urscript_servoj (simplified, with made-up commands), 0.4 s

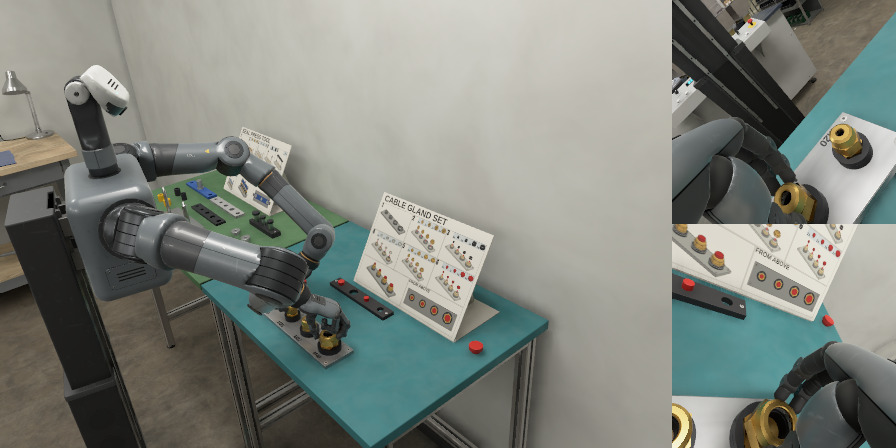R joints 63 62 -110 124 15 -73 128, 464 -167 63, 0 0 -100, 92 -38 0, 42, tips 17 17 123, 26 76 124, 6 74 124, -14 43 56. L joints 86 19 -122 62 -39 76 31, 429 12 62, -1 0 -100, 100 -9 -1, 27, tips 17 -25 123, 25 -68 124, 6 -67 124, -14 -43 57. Torso joints 803. Base. Camera 68 -1247 959, 34 82 -45, 90 -42 -9
right: servoj([1.0981, 1.0738, -1.9155, 2.1560, 0.2656, -1.2825, 2.2360])
right: rq_move(144)
right: set_thumb([0.017, 0.017, 0.123])
right: set_index([0.026, 0.076, 0.124])
right: set_middle([0.006, 0.074, 0.124])
right: set_ring([-0.014, 0.043, 0.056])
left: servoj([1.4974, 0.3311, -2.1282, 1.0782, -0.6782, 1.3237, 0.5494])
left: rq_move(185)
left: set_thumb([0.017, -0.025, 0.123])
left: set_index([0.025, -0.068, 0.124])
left: set_middle([0.006, -0.067, 0.124])
left: set_ring([-0.014, -0.043, 0.057])
set_torso([0.803])
set_base([0.000, 0.000, 0.0000])

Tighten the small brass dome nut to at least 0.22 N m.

right: servoj([1.1664, 1.2464, -2.0484, 2.1010, -0.0467, -0.6775, 1.8394])
right: rq_move(127)
right: set_thumb([0.017, 0.013, 0.123])
right: set_index([0.026, 0.077, 0.124])
right: set_middle([0.006, 0.078, 0.124])
right: set_ring([-0.014, 0.043, 0.057])
left: servoj([1.4309, 0.5657, -2.0758, 1.2978, -0.5417, 0.9793, 0.9800])
left: rq_move(171)
left: set_thumb([0.016, -0.022, 0.123])
left: set_index([0.025, -0.071, 0.124])
left: set_middle([0.006, -0.070, 0.124])
left: set_ring([-0.013, -0.042, 0.057])
set_torso([0.805])
set_base([0.000, 0.000, -0.0004])
